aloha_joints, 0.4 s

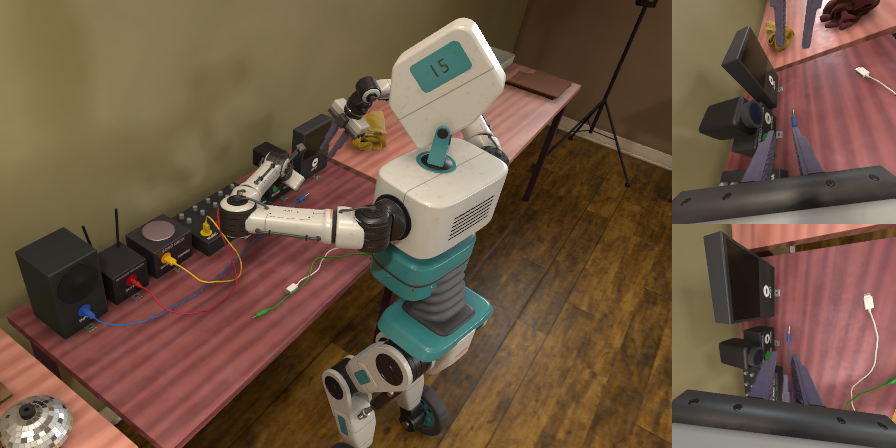R joints 110 34 -96 103 -89 74 -25, 525 -82 227, 35 17 -92, -93 -6 -37, 26. L joints 85 45 -94 105 80 -38 -15, 554 42 133, 41 -60 -69, -91 -30 -28, 32. Torso joints 322. Base. Camera -583 1074 1180, 52 -59 -61, -68 -72 11
[1.491, 0.782, -1.641, 1.826, 1.391, -0.657, -0.270, 0.25, 1.912, 0.589, -1.683, 1.791, -1.556, 1.294, -0.442, 0.21, 0.322, 0.000, 0.000, 0.000]

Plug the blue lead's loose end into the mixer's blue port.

[1.323, 0.548, -1.601, 1.543, 1.453, -0.514, -0.182, 0.27, 2.022, 0.652, -1.726, 1.816, -1.526, 1.450, -0.588, 0.21, 0.321, 0.000, 0.000, 0.000]
